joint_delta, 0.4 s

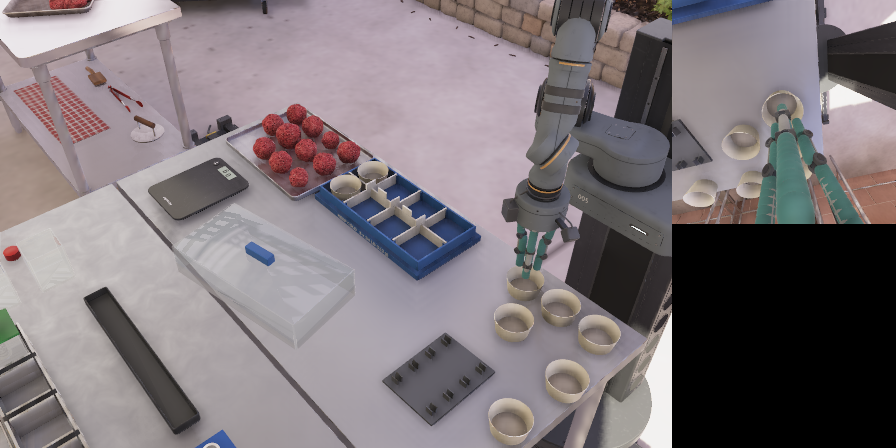R joints 79 -109 21 136 -8 27 84, 313 -25 72, 0 -1 -100, -87 -50 1, 26. Torso joints 785. Base. Camera 1218 541 1092, -44 -60 -66, -78 62 -5

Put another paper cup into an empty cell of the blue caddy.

R505499519502520473491500
